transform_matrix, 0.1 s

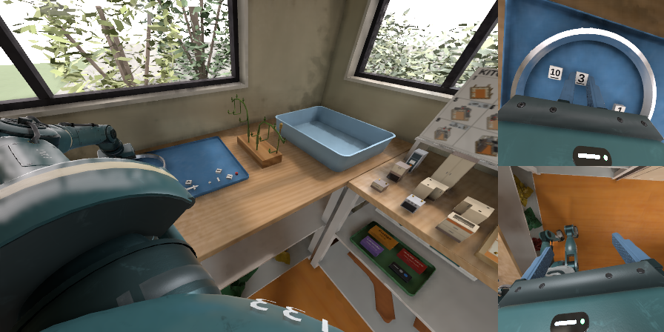R 349 -312 404, 0 0 -100, 0 -100 0, 110. L 129 853 21, 10 33 -94, 96 -28 0, 21. Base. Head 45 38. Camera 90 61 491, 56 56 -62, 71 -71 0
right matrix: 1.000 0.000 0.000 0.349 0.000 -1.000 0.001 -0.312 0.000 -0.001 -1.000 0.404; gripper: 0.110
left matrix: 0.263 0.960 0.100 0.129 0.902 -0.281 0.327 0.853 0.342 0.004 -0.940 0.021; gripper: 0.021
base: 0.000 0.000 0.000
head: 0.786 0.664

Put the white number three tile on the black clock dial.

left matrix: 0.285 0.954 0.096 0.130 0.900 -0.301 0.314 0.851 0.328 -0.003 -0.945 0.055; gripper: 0.010
